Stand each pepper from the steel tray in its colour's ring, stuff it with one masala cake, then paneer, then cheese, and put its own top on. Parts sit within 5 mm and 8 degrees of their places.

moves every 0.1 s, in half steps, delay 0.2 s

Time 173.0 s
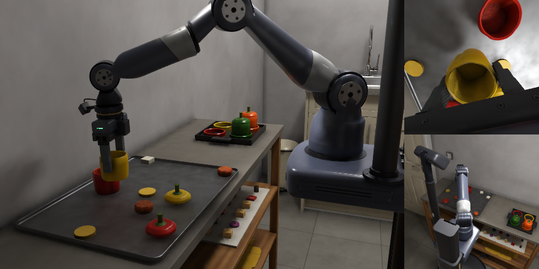C517 R443590486500600500522500598069e520493496

R548488600500508500500
R548490600502508499500
R549492602502508499500
R547492599500510500500
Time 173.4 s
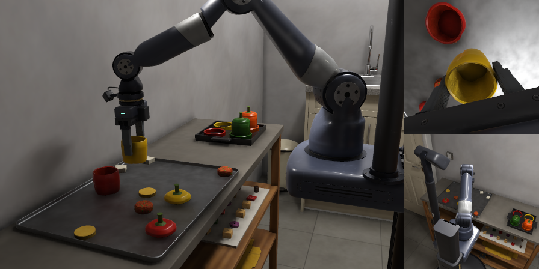C517 R453586507499600500527501596069e527484506

R548494600500510500500
R548496600500510500500
R548496600500510500500
R545496597502508499500
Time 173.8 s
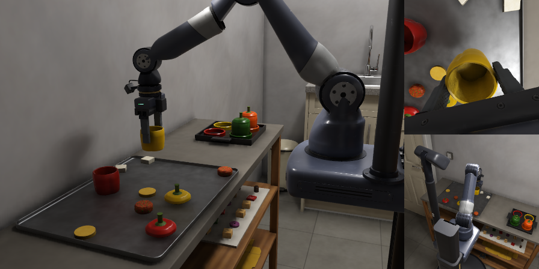C517 R463585529500600500534500594069e533479516

R548498600502510499500
R547500599500510500500
R547502599500510500500
R547502599502510499500
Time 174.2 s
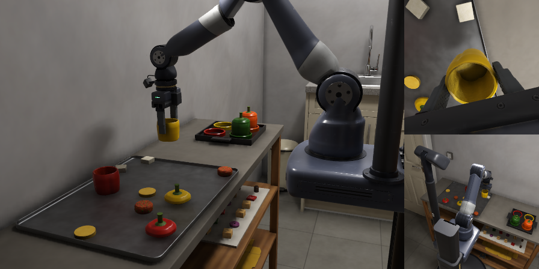C517 R473585551500600500541500591069e538477526

R547502599502510499500
R545502597500510500500
R545502597501510502500
R545502597501508502500
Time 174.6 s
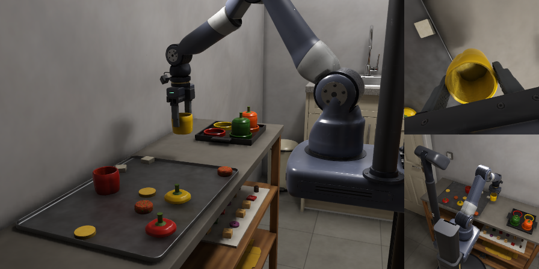C517 R483586573500600500548500588069e542478536

R545504597500508500500
R547504599502510499500
R547506599502510499500
R547506599500508500500
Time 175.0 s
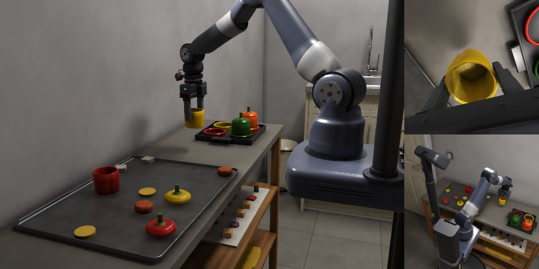C517 R493587595500600499553501585069e546481547

R545508597500508500500
R547508599502508499500
R547508599503508501500
R545508597501508502500
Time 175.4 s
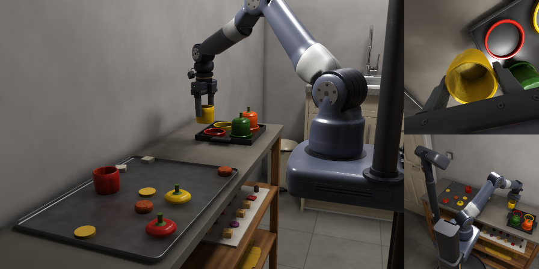C517 R503589616500600499559501581069e549487559

R547510599500508500500
R545514597502508499500
R543516594502506499500
R539518584501504502500
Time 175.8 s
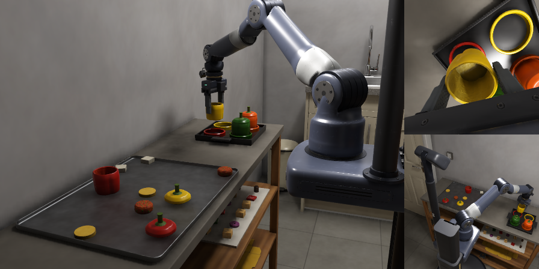C517 R513591638500600499564501577069e553498571

R529520562501504502500
R518520538
R507510514
hold
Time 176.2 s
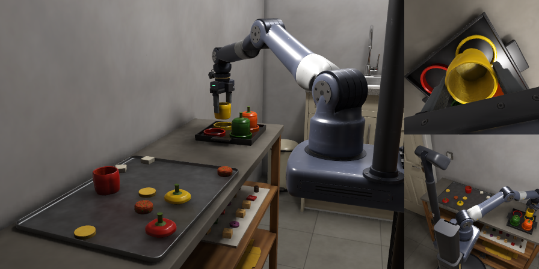C517 R522596656500600499567501574069e556513582

hold
hold
hold
hold
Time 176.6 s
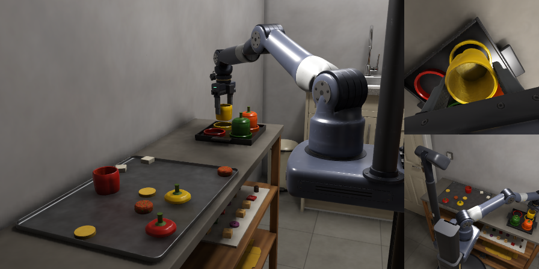C517 R522597658500600500567500574069e556516584

hold
R498498497
hold
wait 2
R502510496
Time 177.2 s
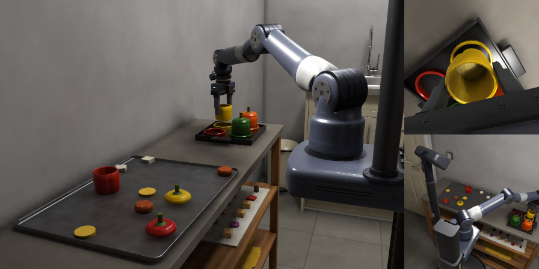C517 R522597658500600500567500574069e556516583

R502524496
R502532496
R503532498
R502526499
R502518499500500500519
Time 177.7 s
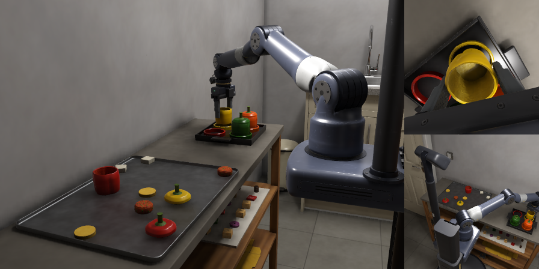C517 R522602658500600500567500574069e556518584

R501508497
hold
hold
hold
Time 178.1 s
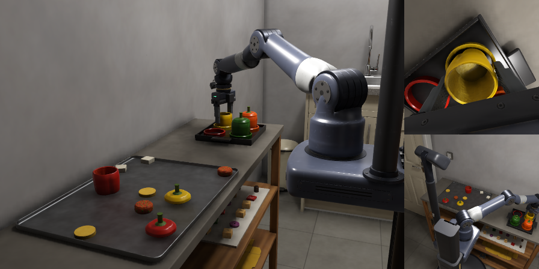C517 R522607658500600500567500574078e555520585

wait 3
R502480499
R502456499
R501426497
R498410487
